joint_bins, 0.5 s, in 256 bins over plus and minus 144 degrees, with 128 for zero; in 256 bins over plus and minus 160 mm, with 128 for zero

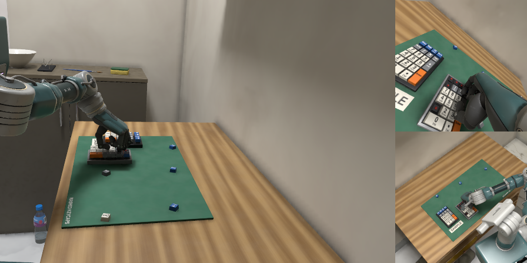R joints 75 43 -92 125 43 -77 78, 465 -41 36, -8 0 -100, 98 16 -8, 8, tips 17 31 106, 17 65 109, 7 43 74, -10 40 66, -21 39 59. Torso joints 649. Base. Camera 634 -1065 463, 8 95 -32, 99 -5 9

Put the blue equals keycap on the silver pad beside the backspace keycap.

130 135 129 123 131 130 126 20 128 128 128 129 126 126 128 128 128 128 128 128 128 128 128 128 128 128 128
